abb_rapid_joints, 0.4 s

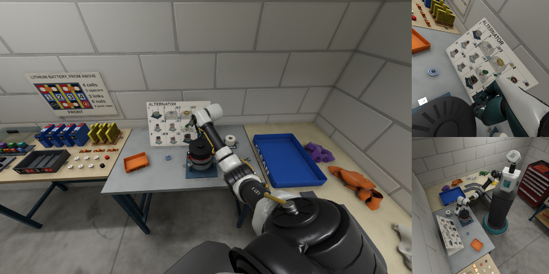R joints 35 24 78 21 -77 -1, 593 -416 182, -1 -1 -100, 100 -8 -1, 1, tips 16 34 124, 16 57 126, 6 44 69, -10 40 60, -21 39 55. Torso joints 443. Base. Head -37 41. Camera 59 -55 733, 60 -45 -66, -60 -80 0
MoveAbsJ [34.9,24.1,77.7,21.2,-76.9,-0.9], vmax, fine, tool0;
g_MoveTo 1.4;
Set_thumb [15.6,34.4,124.1];
Set_index [15.8,57.3,125.5];
Set_middle [5.9,44.3,68.9];
Set_ring [-9.6,40.3,60.2];
Set_little [-20.9,39.2,54.6];
Set_torso [442.5];
Set_base [0.0,0.0,0.0];
Set_head [-37.0,41.4];

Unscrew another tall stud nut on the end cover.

MoveAbsJ [46.0,29.2,60.4,48.3,-84.1,-47.2], vmax, fine, tool0;
g_MoveTo 0.0;
Set_thumb [15.7,43.3,121.1];
Set_index [16.9,48.2,122.5];
Set_middle [5.9,44.3,65.9];
Set_ring [-10.0,40.4,57.7];
Set_little [-20.9,40.2,52.6];
Set_base [0.1,0.1,0.0];
